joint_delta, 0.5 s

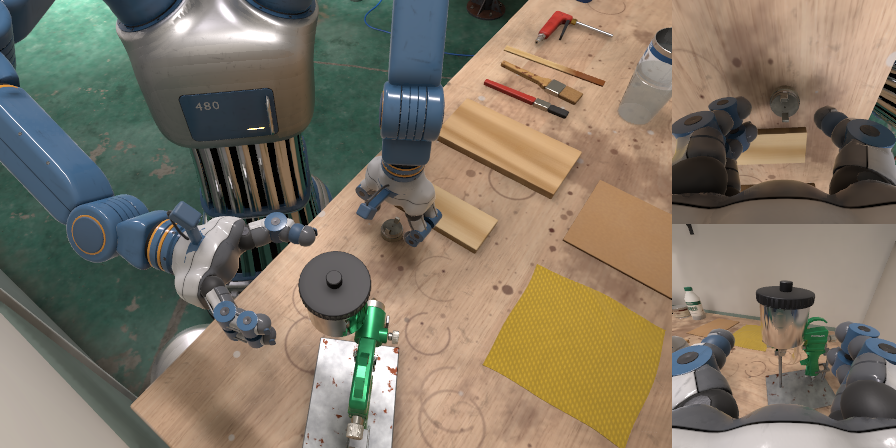R joints 19 79 45 67 61 32 -49, 688 92 214, 45 89 4, 89 -45 -4, 94, tips 0 -60 116, 15 57 117, -15 57 117. L joints 12 45 0 94 -31 41 56, 510 270 53, 0 0 -100, -71 -71 0, 57, tips 0 41 116, 15 -39 117, -15 -39 117. Torso joints 253. Camera 946 128 687, -56 6 -83, 12 99 -1

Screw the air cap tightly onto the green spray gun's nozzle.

R403549477366486509559485t500507500i500490500m500490500 L511535505499473470524486t500492500i500507500m500507500
